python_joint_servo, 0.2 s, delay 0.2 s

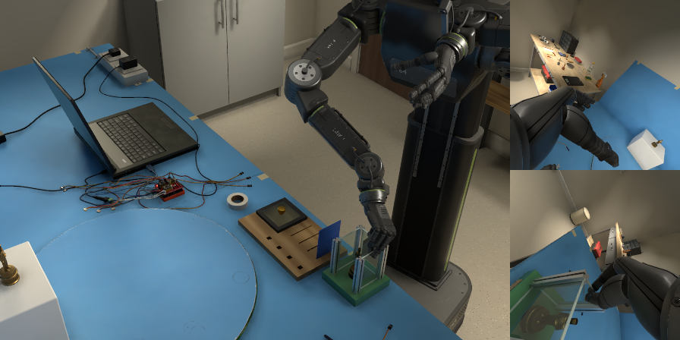R joints 73 6 -108 82 22 -35 35, 536 137 131, 48 -2 -88, 28 95 13, 0, tips 13 32 105, 14 44 106, 5 38 53, -8 36 47, -18 35 42. L joints -37 128 66 135 55 -72 172, 502 131 572, 71 -61 -36, -61 -78 12, 81, tips 13 10 103, 18 -89 104, 3 -89 105, -11 -90 102, -24 -88 86. Torso joints 782. Base. Camera 1505 604 1142, -61 -53 -59, -65 76 0
right.servo_j([1.273, 0.111, -1.884, 1.426, 0.387, -0.611, 0.609])
right.gripper.move(0.000)
right.move_thumb(0.013, 0.032, 0.105)
right.move_index(0.014, 0.044, 0.106)
right.move_middle(0.005, 0.038, 0.053)
right.move_ring(-0.008, 0.036, 0.047)
right.move_little(-0.018, 0.035, 0.042)
left.servo_j([-0.654, 2.233, 1.157, 2.351, 0.967, -1.254, 3.009])
left.gripper.move(0.081)
left.move_thumb(0.013, 0.010, 0.103)
left.move_index(0.018, -0.089, 0.104)
left.move_middle(0.003, -0.089, 0.105)
left.move_ring(-0.011, -0.090, 0.102)
left.move_little(-0.024, -0.088, 0.086)
torso.move(0.782)
base.move(0.000, 0.000, 0.000)

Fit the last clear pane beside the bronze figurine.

right.servo_j([1.270, 0.110, -1.883, 1.421, 0.385, -0.609, 0.609])
right.gripper.move(0.007)
right.move_thumb(0.012, 0.025, 0.105)
right.move_index(0.013, 0.056, 0.105)
right.move_middle(0.005, 0.037, 0.056)
right.move_ring(-0.008, 0.034, 0.049)
right.move_little(-0.018, 0.034, 0.044)
